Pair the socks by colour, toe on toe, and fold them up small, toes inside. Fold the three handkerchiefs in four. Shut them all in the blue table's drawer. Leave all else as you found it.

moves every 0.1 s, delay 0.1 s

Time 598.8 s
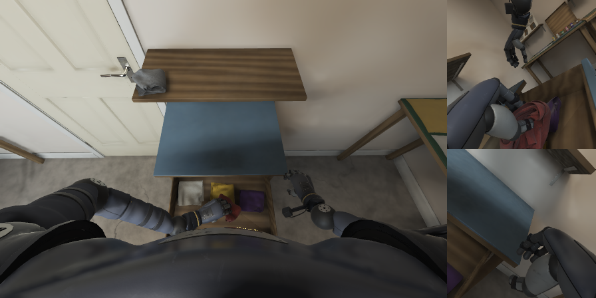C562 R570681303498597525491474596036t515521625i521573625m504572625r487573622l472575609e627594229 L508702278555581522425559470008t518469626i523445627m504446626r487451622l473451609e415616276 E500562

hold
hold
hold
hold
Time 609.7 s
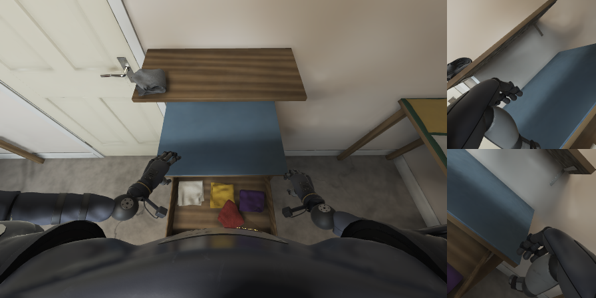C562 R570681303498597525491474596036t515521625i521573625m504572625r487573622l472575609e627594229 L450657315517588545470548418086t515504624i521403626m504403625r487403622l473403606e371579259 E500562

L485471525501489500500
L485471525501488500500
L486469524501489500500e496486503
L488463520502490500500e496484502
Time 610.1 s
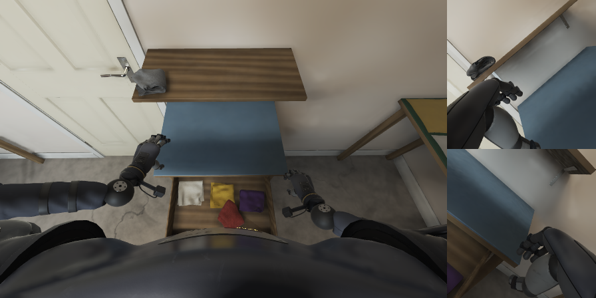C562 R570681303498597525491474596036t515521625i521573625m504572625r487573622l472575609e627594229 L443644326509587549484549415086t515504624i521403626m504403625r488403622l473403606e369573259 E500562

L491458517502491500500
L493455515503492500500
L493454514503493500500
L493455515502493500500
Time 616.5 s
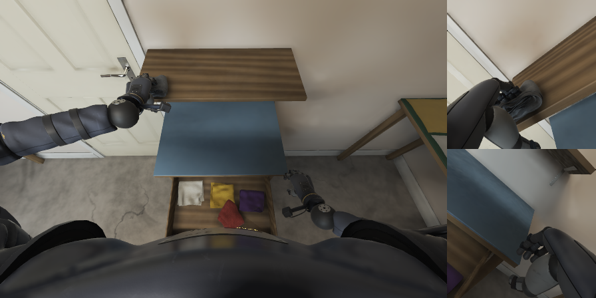C562 R570681303498597525491474596036t515521625i521573625m504572625r487573622l472575609e627594229 L437620367496586550507551414087t515504624i521402625m504402625r488402622l473403606e376572277 E500562

L501506490509500501500m500503501
L501507491510500500500i500504501e500508495
L502507492510500500500
L502507492510500501500
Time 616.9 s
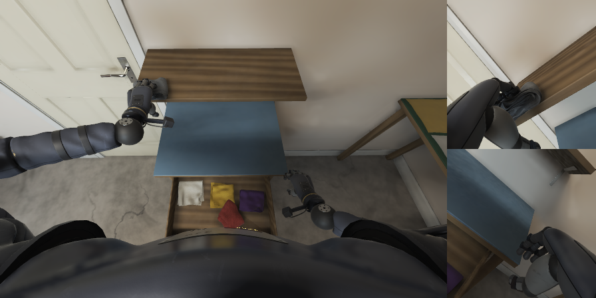C562 R570681303498597525491474596036t515521625i521573625m504572625r487573622l472575609e627594229 L438622364495577563506563423087t515504624i521402626m504402625r488402622l473403606e376575274 E500562

L501507492510500501500
L501507492510500501500m500503500
L502506492509500500500
L501504495505500500500i500504500
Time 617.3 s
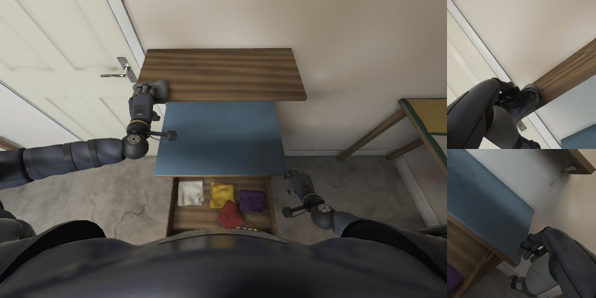C562 R570681303498597525491474596036t515521625i521573625m504572625r487573622l472575609e627594229 L438623361494567574505575434086t515504624i521402626m504402626r488402622l473403606e377580273 E500562

L500503498
L500502500500500500500
hold
hold
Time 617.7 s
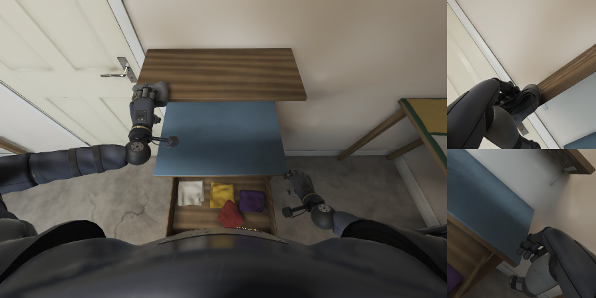C562 R570681303498597525491474596036t515521625i521573625m504572625r487573622l472575609e627594229 L439624360494564577505577436086t515504624i521403625m504403625r488402622l473403606e377581272 E500562

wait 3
Li500502501
Lt500496500i500504500m500504499r500502500l499502501
L499501501t500493500i500506500m500505500r500505500l500504502
L499499501t500493500i500505500m500505500r500505500l500504502
L499498502t500493500i500507500m500506500r500505500l500504502
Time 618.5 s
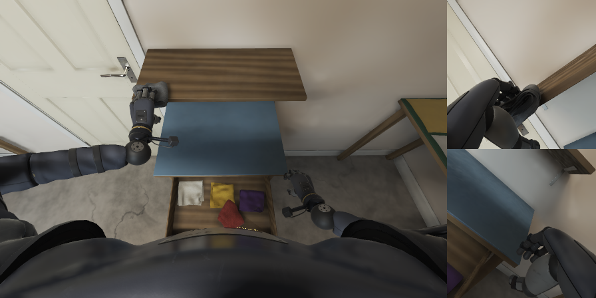C562 R570681303498597525491474596036t515521625i521573625m504572625r487573622l472575609e627594229 L439624360494564577505577436079t515499624i521405625m504404625r488405621l473405607e377581272 E500562

L500499502t500494500i500507500r500505500l500505502
L500499502t500494500i500507500m500505500r500505500
L499498502t500494501i500507501m500505501r500505500l500506501
L499498502t500495501i500508501m500505501r500505500l500504500
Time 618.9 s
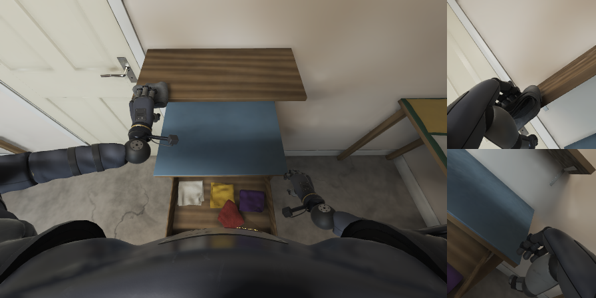C562 R570681303498597525491474596036t515521625i521573625m504572625r487573622l472575609e627594229 L439622361494564576505577436067t515491624i521409625m504408625r488410621l473411609e377580273 E500562

L500498502t500496500m500505500r500505500l500503500
L500499502m500505500r500505500l500503500
L499499502t500498500i500504500m500505500r500505500l500504500
L499499502t500497500i500504500m500505500r500505500l500504500
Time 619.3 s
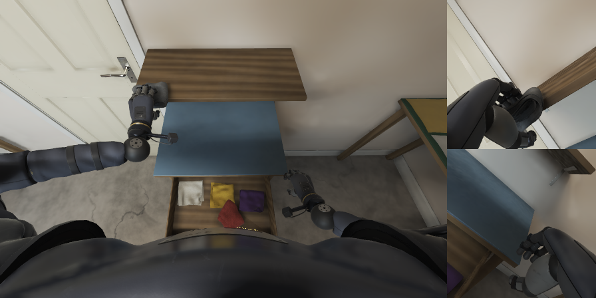C562 R570681303498597525491474596036t515521625i521573625m504572625r487573622l472575609e627594229 L439621362494564577505577436058t515487624i521414626m504413625r488415621l473416610e377580273 E500562

L500498502t500497500i500504500m500505500r500505500l500503500
L500498502t500497500i500504500m500505500r500505500l500504500
L500498502t500497500i500504500m500505500r500505500
L500498502t500497500i500505500m500505500r500505500l500503500
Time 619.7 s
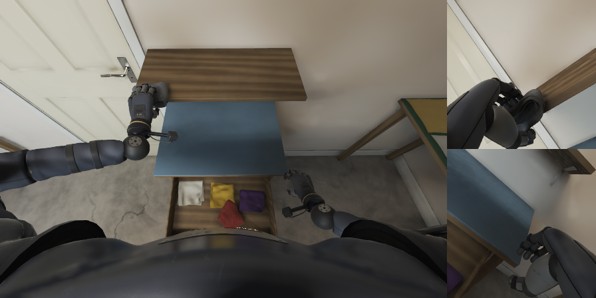C562 R570681303498597525491474596036t515521625i521573625m504572625r487573622l472575609e627594229 L438620362494564576505577436051t515483625i521417626m504418625r488420621l473421609e377579273 E500562

L500498502t500496500i500505500m500505500r500505500l499504500
L500498501i500505500m500505500r500505500
L499498501t500496500i500505500m500505500r500505500l500504500
L499498501t500496500i500505500m500506500r500505500l500504500
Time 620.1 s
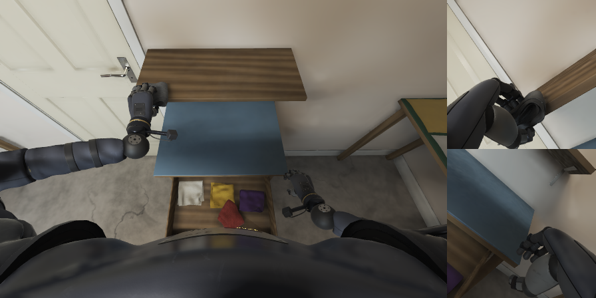C562 R570681303498597525491474596036t515521625i521573625m504572625r487573622l472575609e627594229 L438619363494564576505577436042t515480625i521422626m504423626r488426622l472426609e377579273 E500562

L500498502t500496500i500506500m500506500r500505500l500505500
L500498502t500496500i500506500m500506500r500505500l500505500
L500498501t500496500i500506500m500506500r500505500l500505500
L500498501t500495500i500507500m500506500r500505500l500505500
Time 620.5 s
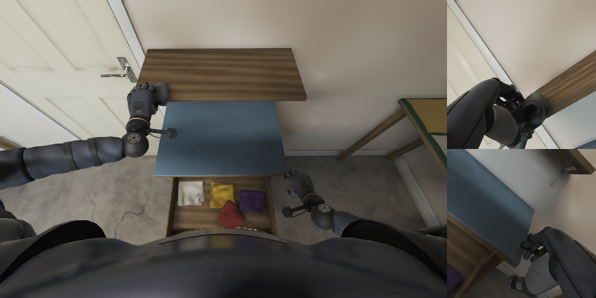C562 R570681303498597525491474596036t515521625i521573625m504572625r487573622l472575609e627594229 L438618364494564576505577436032t515475625i521427626m504428626r488431622l472431609e376579273 E500562

L500498501t500495499i500507499m500507499r500506500l500506500
L499498501t499495499i500508499m500507499r500506500l500506500
L499498500t499495499i500507499m500507499r500506500l500506500
Lt499496500i500506500m500506499r500506499l500506500
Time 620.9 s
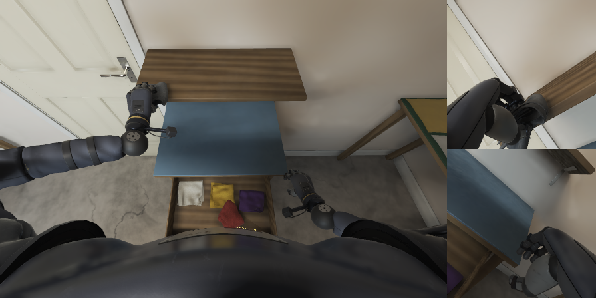C562 R570681303498597525491474596036t515521625i521573625m504572625r487573622l472575609e627594229 L438617364494564576505577436023t515472624i521433626m504434626r488437622l472439610e376578273 E500562

L500499500t500496500i500506500m500507499r500507499l500506500
Lt500495500i500507499r500506499l500506500
Lt500498499i500509499m500507499r500506500l500506500
Lt500498499i500509499m500507499r500506500l500506500
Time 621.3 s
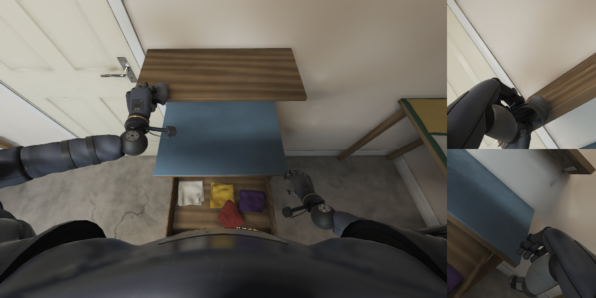C562 R570681303498597525491474596036t515521625i521573625m504572625r487573622l472575609e627594229 L438617364494564576505577436019t515472625i521437626m504438626r487443622l472446610e376578273 E500562

Li500503499m500507499r500506499
Lm500508499r500507499
Lt500494499i500506498m501503498r500503499l500497499
Lt500489498i500509498m501504498r501502499
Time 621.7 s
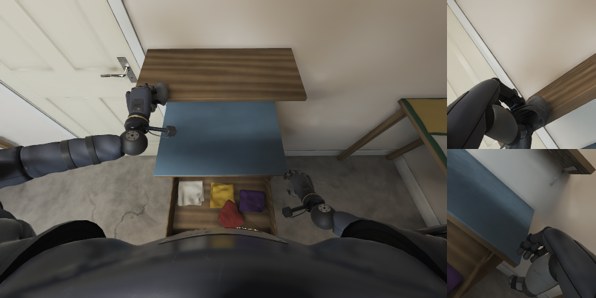C562 R570681303498597525491474596036t515521625i521573625m504572625r487573622l472575609e627594229 L438616364494564577505577436019t515474625i521439626m503441627r487447623l472450609e376578273 E500562

Lt500496499i500507499r501506499l500501500
Lt500493499i500503499r501502499l500498500
Lt500487498i499506498m500506498
Lt501481495i499509496m500507497
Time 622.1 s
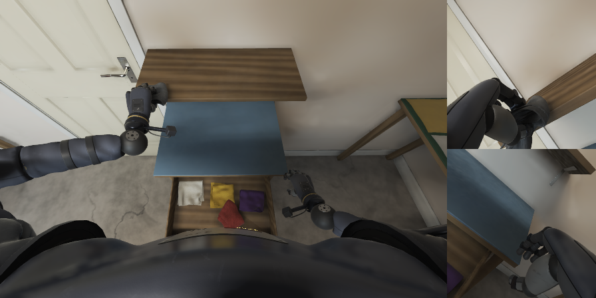C562 R570681303498597525491474596036t515521625i521573625m504572625r487573622l472575609e627594229 L438616364494564577505577436017t516472625i521440626m504441627r487447623l473447609e376578273 E500562

Lt500492498i500505498m500504498l500499500
Lt500488497i500509498m501506498r500503499l500501500
Lt501483495i499512497m501508497
Lt501481495
L500499499t500495499i499505498m500504498
L500495498t500490498i500508498m500505498e498494501
